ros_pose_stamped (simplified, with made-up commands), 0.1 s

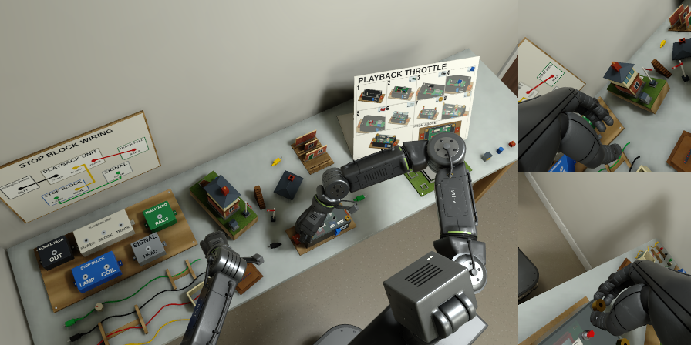R 420 -91 930, 0 -2 -100, -16 99 -2, 14, tips 13 28 104, 21 53 106, 6 56 105, -8 34 55, -18 33 50. L 499 172 1082, 1 0 -100, -94 34 -1, 24, tips 13 -21 104, 20 -57 105, 5 -58 105, -8 -34 55, -18 -33 50. Base. Camera 130 383 2256, 36 -33 -87, -64 -76 2
right_pose: {position: {x: 0.4199, y: -0.0912, z: 0.9305}, orientation: {x: 0.079, y: -0.997, z: 0.008, w: 0.001}}
right_gripper: {position: 0.0137}
right_thumb: {thumb_x: 0.0127, thumb_y: 0.0279, thumb_z: 0.1040}
right_index: {index_x: 0.0205, index_y: 0.0527, index_z: 0.1062}
right_middle: {middle_x: 0.0056, middle_y: 0.0558, middle_z: 0.1049}
right_ring: {ring_x: -0.0083, ring_y: 0.0339, ring_z: 0.0551}
right_little: {little_x: -0.0176, little_y: 0.0328, little_z: 0.0498}
left_pose: {position: {x: 0.4986, y: 0.1715, z: 1.0820}, orientation: {x: -0.576, y: 0.817, z: -0.003, w: 0.002}}
left_gripper: {position: 0.0237}
left_thumb: {thumb_x: 0.0125, thumb_y: -0.0211, thumb_z: 0.1043}
left_index: {index_x: 0.0202, index_y: -0.0572, index_z: 0.1049}
left_middle: {middle_x: 0.0054, middle_y: -0.0577, middle_z: 0.1054}
left_ring: {ring_x: -0.0083, ring_y: -0.0343, ring_z: 0.0553}
left_little: {little_x: -0.0177, little_y: -0.0326, little_z: 0.0496}
base: {forward: 0.0000, left: 0.0000, turn_left: 0.000}

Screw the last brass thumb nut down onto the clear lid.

right_pose: {position: {x: 0.4178, y: -0.0883, z: 0.9299}, orientation: {x: 0.251, y: -0.968, z: -0.002, w: 0.000}}
right_gripper: {position: 0.0106}
right_thumb: {thumb_x: 0.0127, thumb_y: 0.0302, thumb_z: 0.1040}
right_index: {index_x: 0.0203, index_y: 0.0513, index_z: 0.1048}
right_middle: {middle_x: 0.0057, middle_y: 0.0559, middle_z: 0.1049}
right_ring: {ring_x: -0.0084, ring_y: 0.0341, ring_z: 0.0559}
right_little: {little_x: -0.0173, little_y: 0.0328, little_z: 0.0498}
left_pose: {position: {x: 0.4985, y: 0.1724, z: 1.0818}, orientation: {x: -0.576, y: 0.817, z: -0.003, w: 0.001}}
left_gripper: {position: 0.0239}
left_thumb: {thumb_x: 0.0126, thumb_y: -0.0209, thumb_z: 0.1043}
left_middle: {middle_x: 0.0053, middle_y: -0.0574, middle_z: 0.1053}
left_ring: {ring_x: -0.0083, ring_y: -0.0343, ring_z: 0.0547}
left_little: {little_x: -0.0174, little_y: -0.0326, little_z: 0.0492}
